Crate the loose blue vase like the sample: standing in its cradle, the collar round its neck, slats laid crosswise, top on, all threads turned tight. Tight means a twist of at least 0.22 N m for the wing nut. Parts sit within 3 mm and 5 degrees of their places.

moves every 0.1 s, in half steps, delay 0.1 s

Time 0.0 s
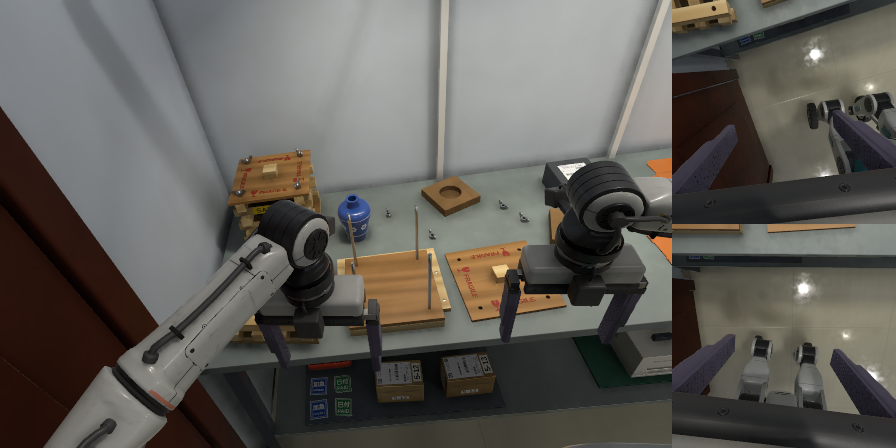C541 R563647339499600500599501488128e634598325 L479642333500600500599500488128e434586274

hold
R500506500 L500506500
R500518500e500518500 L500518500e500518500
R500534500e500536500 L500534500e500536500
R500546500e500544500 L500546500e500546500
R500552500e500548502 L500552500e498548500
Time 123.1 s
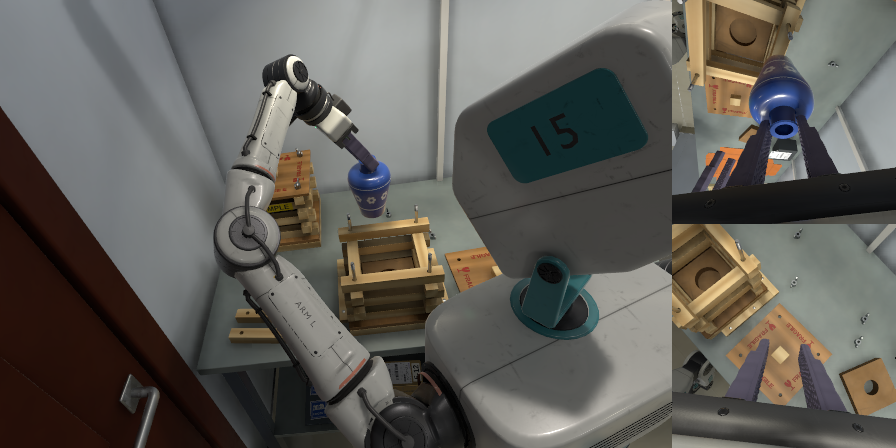C541 R573647423474592529575500566040e660614405 L503624435547585523457499590035e456594353

L523536424498534498500e460520473
L520530437498528500500e472514481
L513520454500520500500e481510486
L507508476500510500500
hold
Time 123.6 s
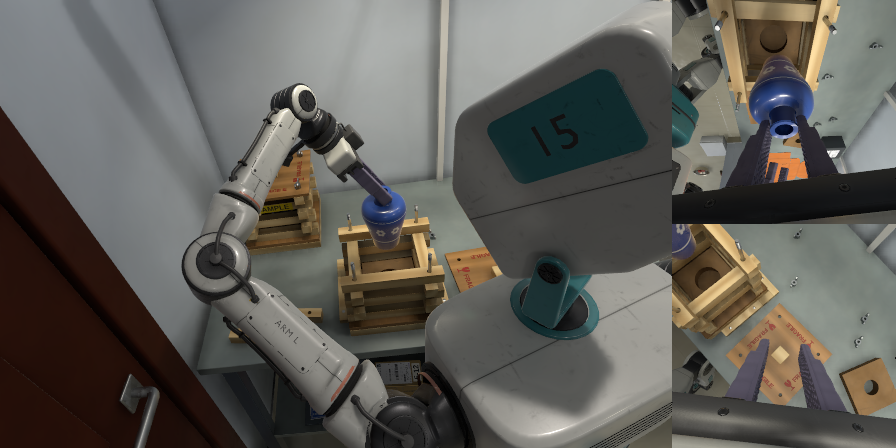C541 R573647423474592529575500566040e660614405 L508632419551585511480499598035e447598346

hold
hold
L498516500500500498500
L498534500
L498548500
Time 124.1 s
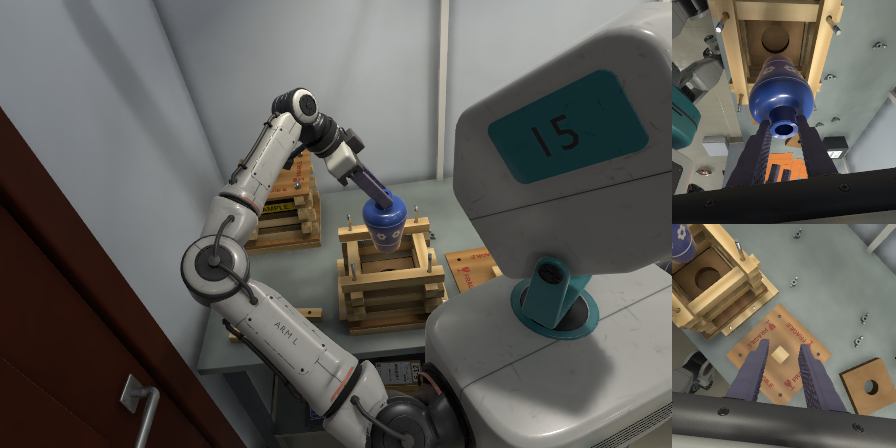C541 R573647423474592529575500566040e660614405 L508634418551585510481500598035e446599345

L498554500
L498558498
L498560498e487518497
L500560498
L500558500
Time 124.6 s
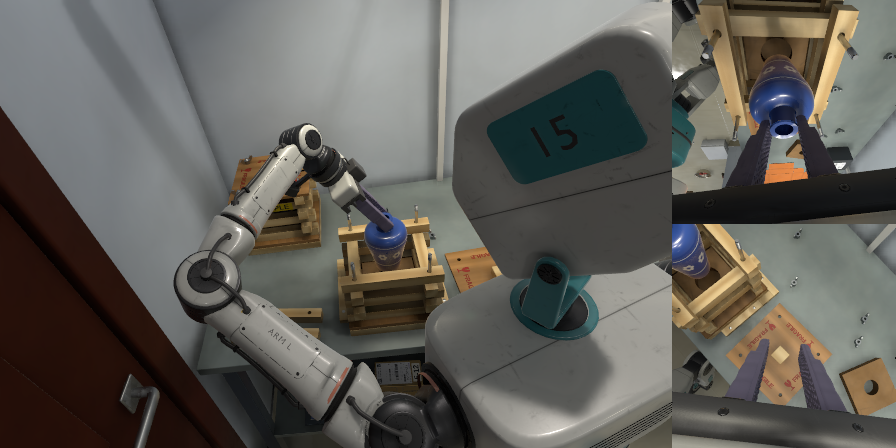C541 R573647423475592529575500566040e660614405 L508651418552585510481500598035e441606345

L500552500
L500544500
L500536498
L500528498
L500522500
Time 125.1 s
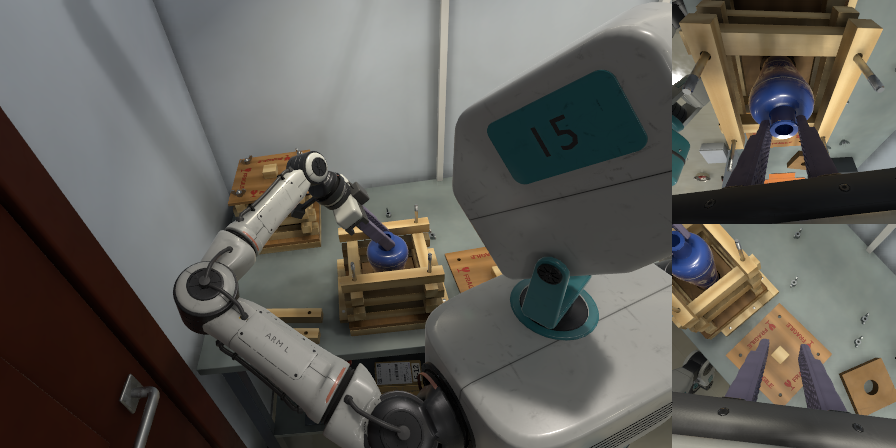C541 R573647423475592529575500566040e660614405 L508664418552585510481500598035e439611345

L500516500
hold
L500500500
hold
hold
L500500500500500500518
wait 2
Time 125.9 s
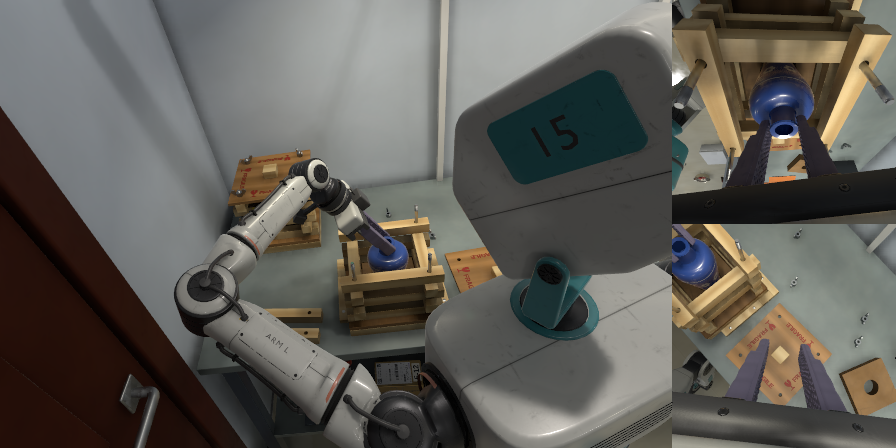C541 R573647423475592529575500566040e660614405 L508668418552585510481500598035e438613345

hold
hold
hold
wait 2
R519518512498510498517 L485478499500500502500e503484495
R536536525495520495500 L467456501499500506500
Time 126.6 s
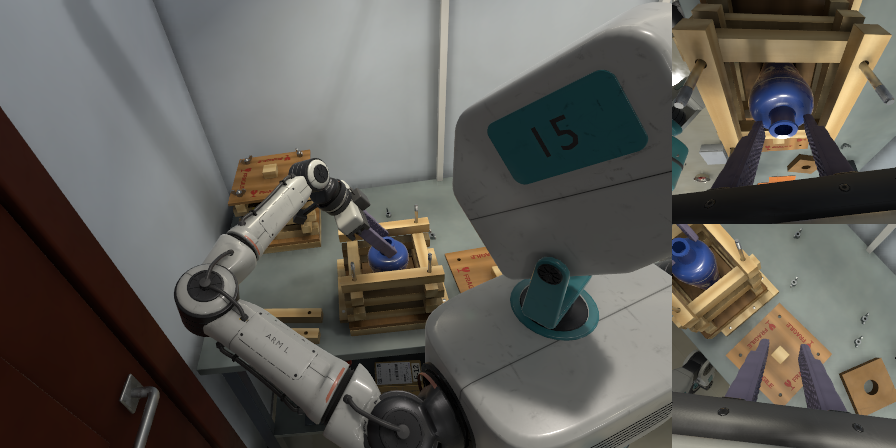C541 R573647423475592529575500566040e660614405 L508668419552585510481500598053e438613345

R550548533493526493500 L437460501497500513500
R557558537491532494500 L408476500496502519500
R559560539489534494500 L394482501496500521500
R559558539489534494500 L392482500496500521500e502484491
R559560539489534494500 L392482500496500521500e507480494
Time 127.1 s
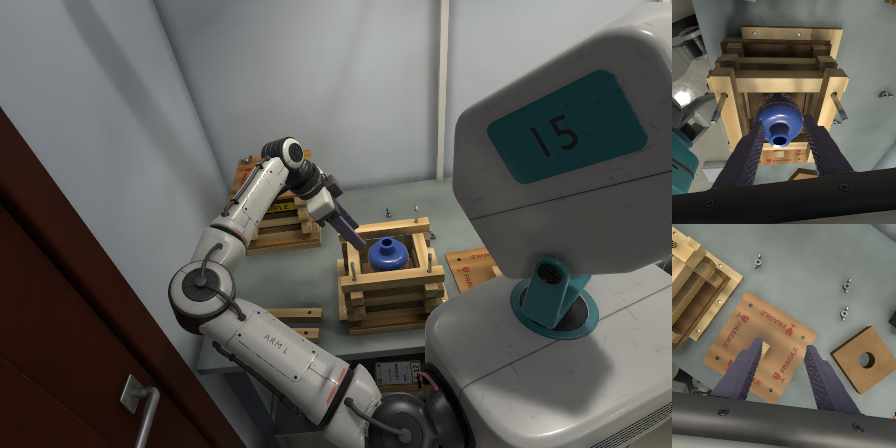C541 R587661432487596526590500544057e666621403 L489659419540591508481500598053e438608342

R559560539489534496500 L392484500496500521500e508484500
R559558539489532496500 L392484502494500522500e511486506
R559558537489532496500 L392482502494500522500
R557560537487534498500 L392480502497500523500
R557560537487534498500 L392482502497500523500
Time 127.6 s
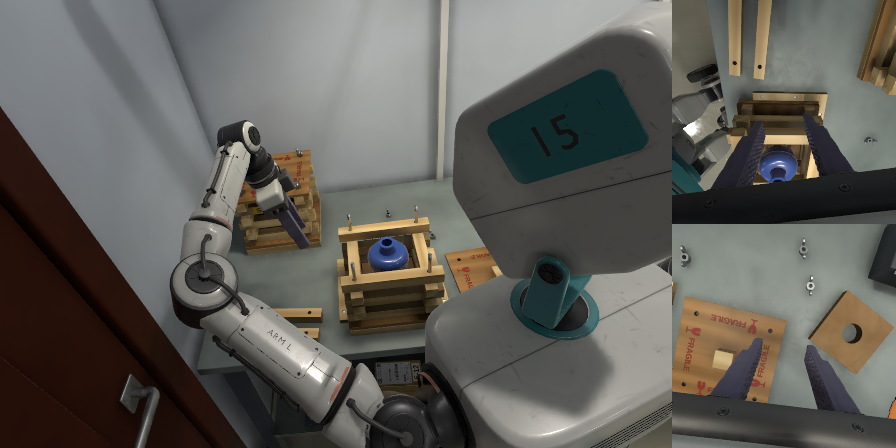C541 R603678443498598517599500514057e671628399 L458654419522597504481501598053e441605343

R557558537490534500500 L392482502497500523500
R554558536490532500500 L396482501496500521500
R554558536488532500500 L414484501498502519500
R552556536488532502500e496502503 L439490502497502515500
R543544530492526502500e498502502 L468496502498500509500
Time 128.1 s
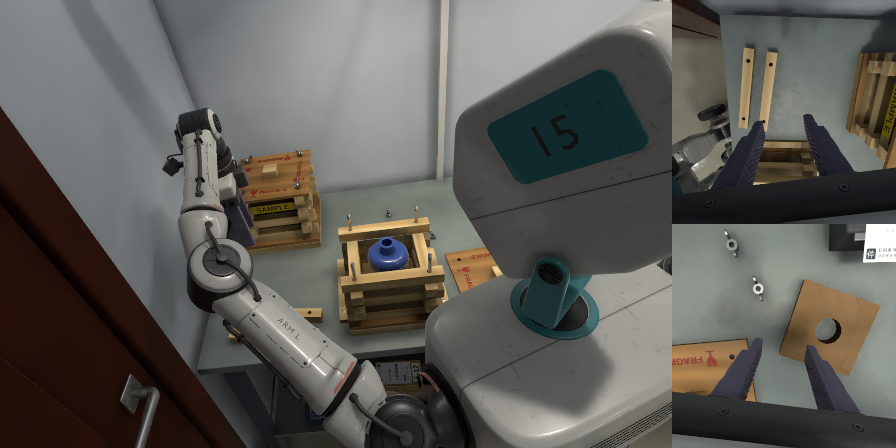C541 R619694453501600505598500481057e672633398 L431648419504600501481500598053e445604348

R529530523496518501500
R515516511498510500500 L498500500
R505504503
hold
hold
